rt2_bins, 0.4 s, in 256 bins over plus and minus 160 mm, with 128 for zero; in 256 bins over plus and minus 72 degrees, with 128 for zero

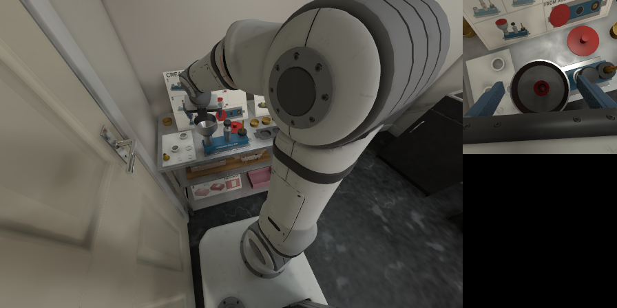R 544 109 205, 49 -6 -87, -15 -99 -1, 110. Camera -2 132 593, 62 -15 -77, -24 -97 0

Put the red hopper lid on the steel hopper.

0 148 93 149 129 133 123 1
